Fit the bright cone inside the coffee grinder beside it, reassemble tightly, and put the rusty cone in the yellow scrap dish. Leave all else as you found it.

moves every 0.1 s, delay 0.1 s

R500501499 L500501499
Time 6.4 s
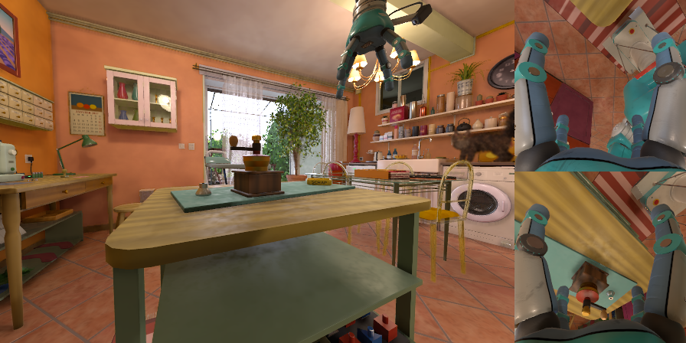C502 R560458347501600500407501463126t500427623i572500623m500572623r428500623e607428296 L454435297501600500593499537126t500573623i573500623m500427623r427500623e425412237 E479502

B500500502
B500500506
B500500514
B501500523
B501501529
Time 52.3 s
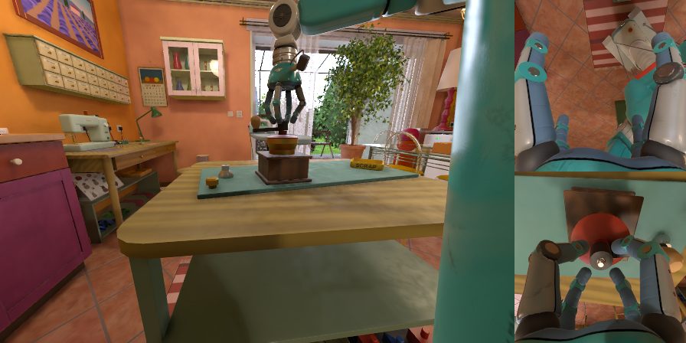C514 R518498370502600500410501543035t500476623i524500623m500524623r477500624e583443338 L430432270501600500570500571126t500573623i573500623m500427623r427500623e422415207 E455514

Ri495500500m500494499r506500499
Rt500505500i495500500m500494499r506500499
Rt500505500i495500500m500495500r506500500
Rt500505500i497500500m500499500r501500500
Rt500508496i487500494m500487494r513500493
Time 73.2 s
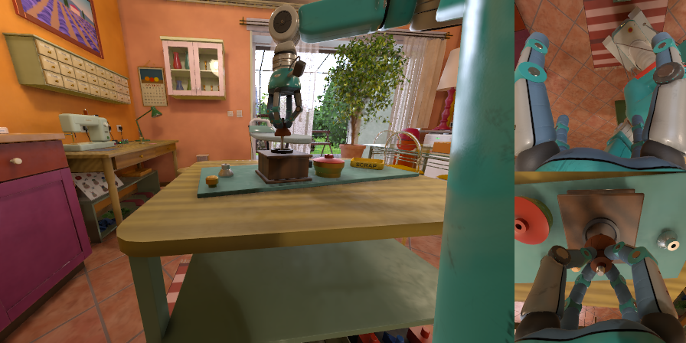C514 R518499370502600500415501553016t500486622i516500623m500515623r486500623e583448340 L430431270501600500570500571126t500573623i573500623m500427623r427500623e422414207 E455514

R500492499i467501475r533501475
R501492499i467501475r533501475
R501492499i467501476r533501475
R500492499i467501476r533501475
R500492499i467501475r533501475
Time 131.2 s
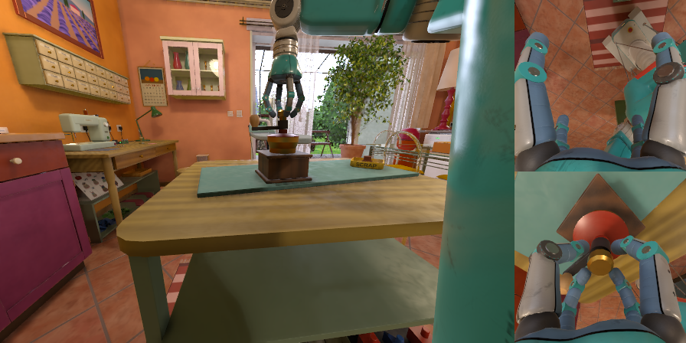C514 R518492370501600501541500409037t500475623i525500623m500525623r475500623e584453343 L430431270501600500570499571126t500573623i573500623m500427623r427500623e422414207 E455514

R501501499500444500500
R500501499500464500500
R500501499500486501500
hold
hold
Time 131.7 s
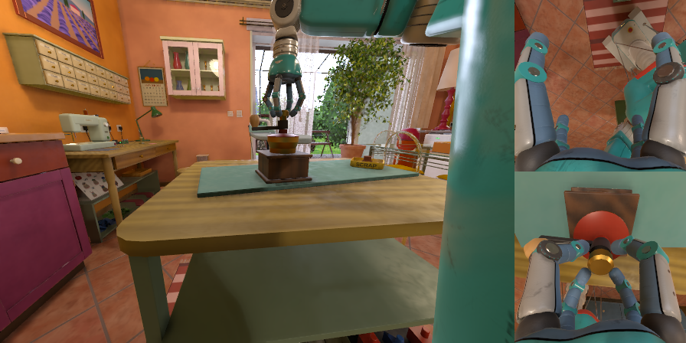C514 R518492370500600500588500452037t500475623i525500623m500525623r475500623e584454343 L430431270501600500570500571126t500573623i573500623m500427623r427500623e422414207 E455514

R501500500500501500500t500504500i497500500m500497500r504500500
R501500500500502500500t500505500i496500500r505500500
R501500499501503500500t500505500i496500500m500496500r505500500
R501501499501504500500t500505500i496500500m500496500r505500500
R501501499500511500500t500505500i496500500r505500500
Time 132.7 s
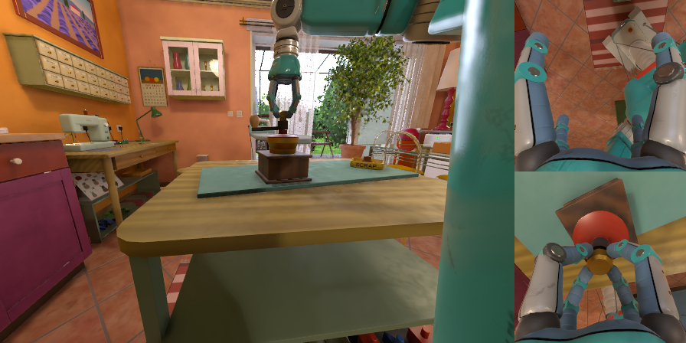C514 R518493370500600501540501408024t500481623i518500623m500519623r481500623e584453343 L430431270501600500570499571126t500573623i573500623m500427623r427500623e422415207 E455514

R500503500500559500500t500527482i465500473m500466474r537500472
R501502499500559500500t500526483m500466474
R501502499500560500500i466500474m500466475r536500473e499496499
R500502500500560500500
R500502500500560500500
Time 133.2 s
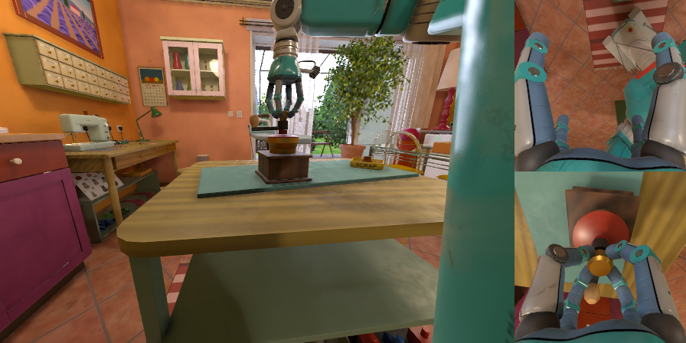C514 R518493370501600501429502430022t500483622i517500622m500518622r482500623e584452342 L430431270501600500570499571126t500573623i573500623m500427623r427500623e422415207 E455514

R501502500500560500500
R500502500500560500500
R500502500500560500500e499496499
R501502500500560501500
R501502500500560501500
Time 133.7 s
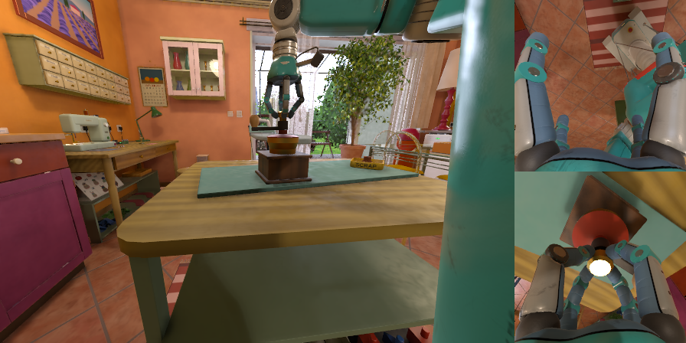C514 R518493370502600501402502521022t500483622i517500622m500518622r482500623e583452342 L430431270501600500570500571126t500573623i573500623m500427623r427500623e422415207 E455514

R501502500500560500500
R501502500500560500500
R501502500500560500500
R501502500500559500500e500496498
R501502500500560500500
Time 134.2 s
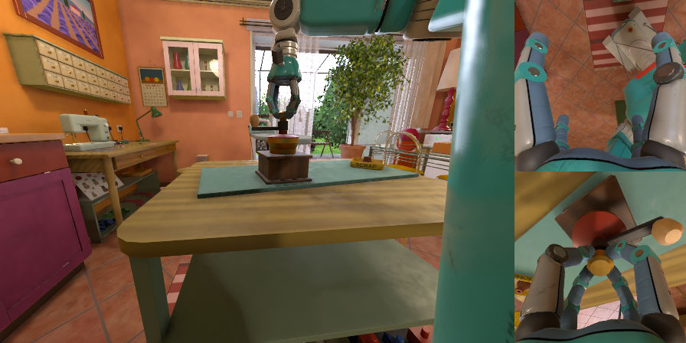C514 R518493370502600500474500597022t500483622i517500622m500518622r482500623e583451342 L430431270501600500570499571126t500573623i573500623m500427623r427500623e422415207 E455514

R501502500501560500500
R501502500500560500500t500526483i466501475r536501473
R501502500500560500500
R501502500501560500500i466501475r536501473e501496498
R501502500501560500500i466501475r536501473
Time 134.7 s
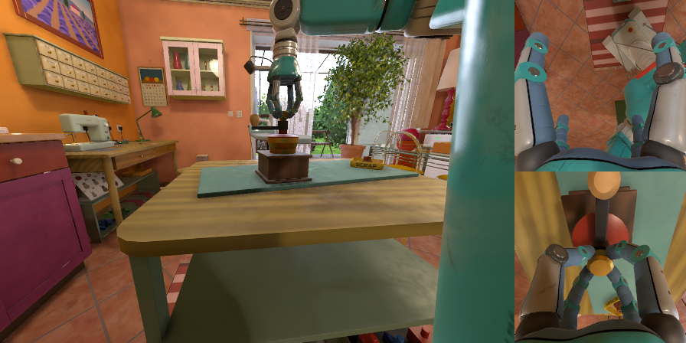C514 R518493370501600500574500567022t500483622i517500622m500518622r482500623e583450342 L430431270501600500570499571126t500573623i573500623m500427623r427500623e422414207 E455514

R501502499500560500500i466501475r536501473
R501502499500555500500i466502475r536501473
R501502500500535500500i466502475r536502473
R501502499500514500500i466502475r536502473
Ri466502475r536502473
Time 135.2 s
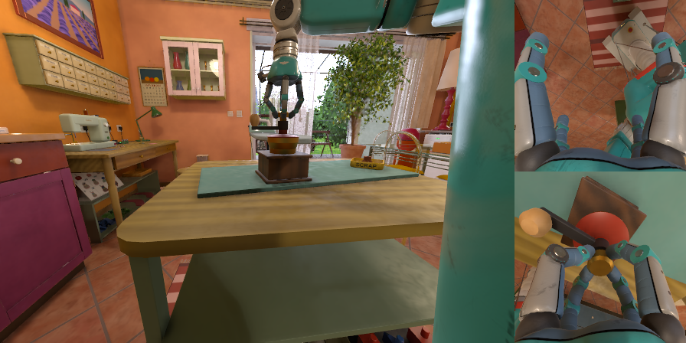C514 R518493370500600500599500488022t500483622i517500622m500518622r482500623e584450341 L430431270501600500570499571126t500573623i573500623m500427623r427500623e422415207 E455514

Ri466502475r536502473
Rt500521488i473502483m500473483r529502481
R501500499501498500500t500507497i490501496m500490496r511501496
R501499499500496500500t500499500i501500500m500501500r499500500
R501499499500492500500t500498500i502500500m500502500r498500500
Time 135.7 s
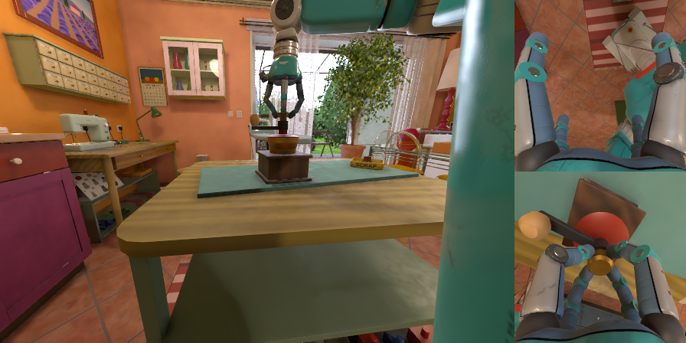C514 R518493370500600500599500489024t500481623i519500623m500519623r481500623e584450341 L430431270501600500570500571126t500573623i573500623m500427623r427500623e422414207 E455514

R501500499500485500500t500497499i502500499m500503499r497500499
R501500499500468500500t500497499i503500499m500503499r497500499
R500500499500452500500t500495500i505500500m500505500r495500500e498498500
R500501499500444500500m500504501
R500501499500443500500i503500501
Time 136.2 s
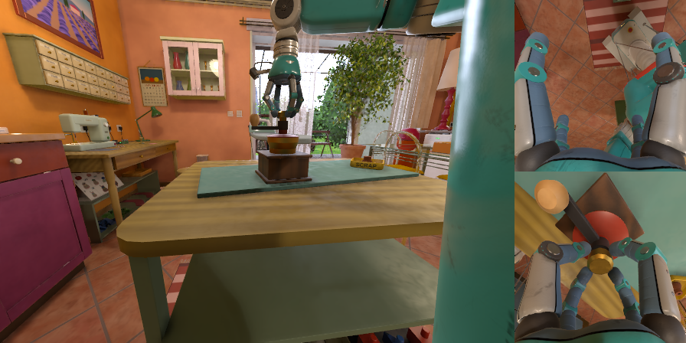C514 R518493370501600500586500552035t500475623i524500622m500524622r476500623e584450341 L430431270501600500570499571126t500573623i573500623m500427623r427500623e422414207 E455514

R501501500500442500500
R501500500500442500500
R501501499500442500500e499498500
R500501499500442500500
R500501499500442500500
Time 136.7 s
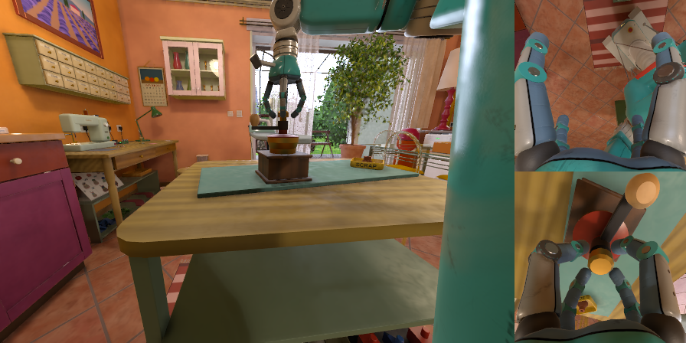C514 R518493370501600500497500600037t500475623i525500623m500525623r475500623e583451342 L430431270501600500570500571126t500573623i573500623m500427623r427500623e422415207 E455514

R501501500500442500500
R501501500500442500500
R500500499500442500500
R500501499500442500500e500498499
R501501499500442500500
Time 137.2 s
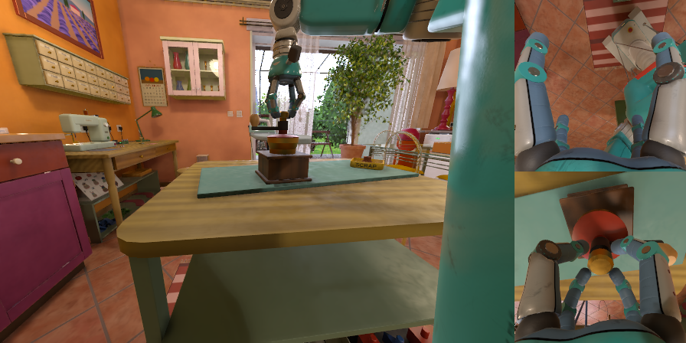C514 R518493370502600501411501546037t500475623i525500623m500525623r475500623e583452342 L430431270501600500570499571126t500573623i573500623m500427623r427500623e422415207 E455514

R501500499500442500500
R501501499500442500500
R500501500500442500500
R500501500500442500500
R500501499500442500500e500498499
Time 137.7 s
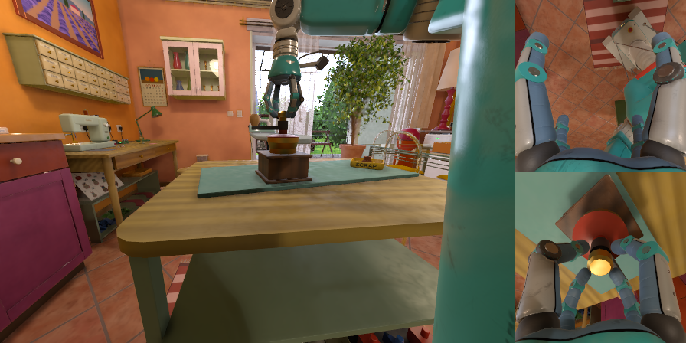C514 R518493370501600501417501444037t500475623i525500623m500525623r475500623e584453342 L430431270501600500570500571126t500573623i573500623m500427623r427500623e422414207 E455514

R501501499500442500500
R501500499500442500500
R501501500500442500500
R501501500500443500500
R500500499500446500500
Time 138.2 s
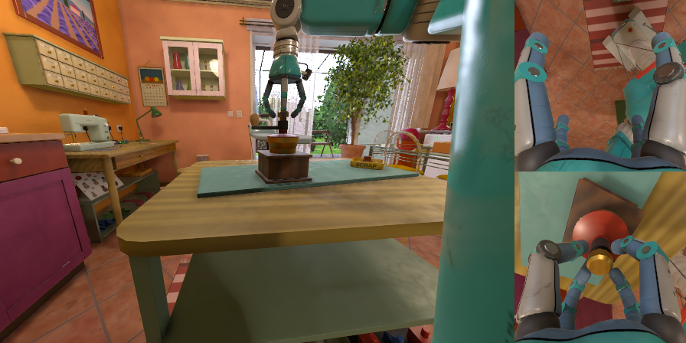C514 R518493370501600501508501400037t500475623i525500623m500525623r475500623e584453342 L430431270501600500570500571126t500573623i573500623m500427623r427500623e422414207 E455514

R500500499500466500500
R501501499500487500500
hold
hold
R500501499500501500500t500504500i496500500m500497500r504500500
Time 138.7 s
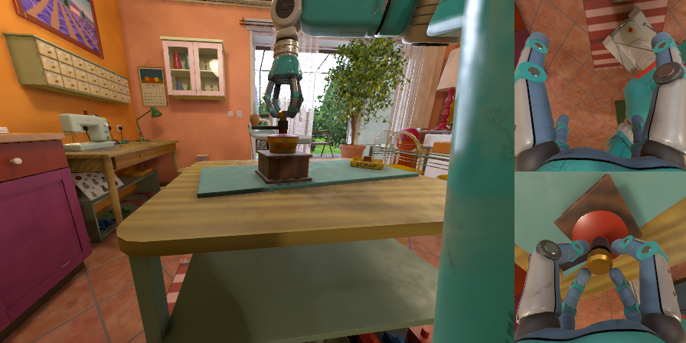C514 R518493370501600501538500408037t500475623i525500623m500525623r475500623e584454343 L430431270501600500570500571126t500573623i573500623m500427623r427500623e422414207 E455514

R500501500500502500500i495500500m500496500
R500501500500503500500t500504500i495500500r505500500
R501501499500504500500t500504500i495500500m500496500r505500500
R501501499500511500500t500504500i495500500m500496500r505500500e500495498
R501500499500521500500t500504500i495500500m500496500r505500500
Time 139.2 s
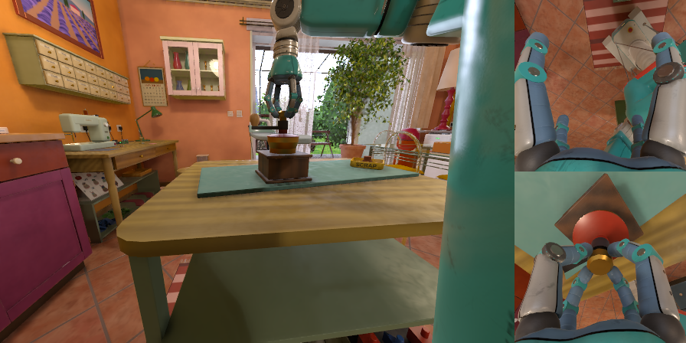C514 R518493370501600500530500404027t500480623i520500624m500520623r480500623e584453342 L430431270501600500570500571126t500573623i573500623m500427623r427500623e422414207 E455514

R501501499501537500500t500501500i498500499m500501500r501500499
R501503499501550500500t500511495i484500492m500486493r516500492
R501503499500557500500t500520488i471500481m500472483r529500481
R501503499500558501500t500527482i463500472m500465474r537500472
R500502499500558500500t500526483i464500473m500466475r536500473
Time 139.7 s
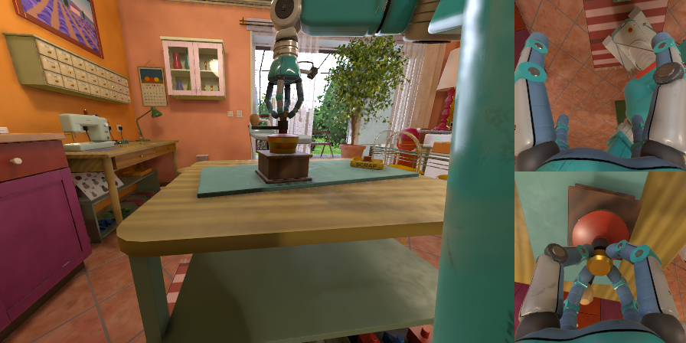C514 R518493370501600501446502416023t500482622i518500622m500518622r482500622e584453342 L430431270501600500570500571126t500573623i573500623m500427623r427500623e422414207 E455514

R501502499500558500500e499496499
R500502500500559500500i465500474m500467476
R501502500500559500500
R501502500500559501500
R501502500500560501500
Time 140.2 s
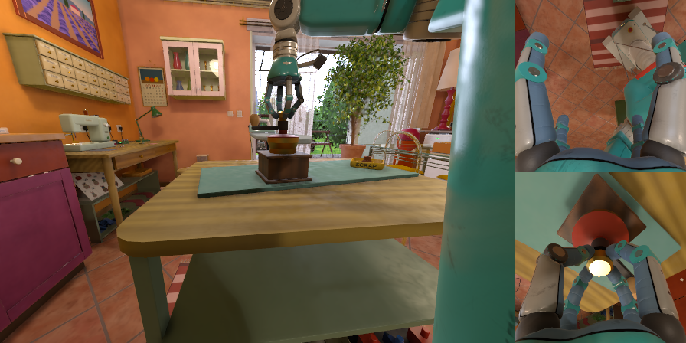C514 R518493370501600501400501504022t500482622i517500622m500518622r482500622e584452342 L430431270501600500570500571126t500573623i573500623m500427623r427500623e422414207 E455514

R501502499500561500500
R501502500500561500500e498495499
R500502500500561500500
R501501500500561500500
R501502500500561500500
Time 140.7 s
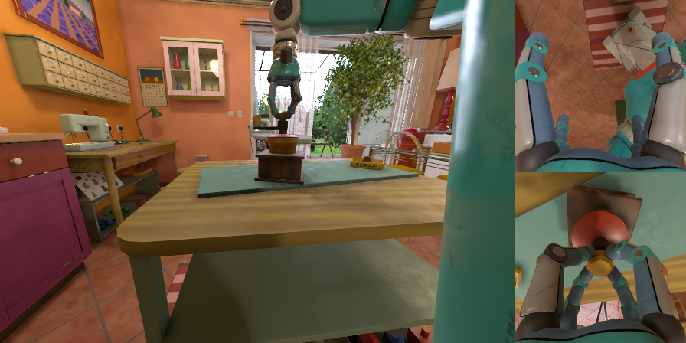C514 R518493370501600500454500589022t500483622i517500622m500518622r482500622e583451342 L430431270501600500570499571126t500573623i573500623m500427623r427500623e422415207 E455514

R501502501500558500500
R501502500500538500500
R501502500500517500500
hold
hold
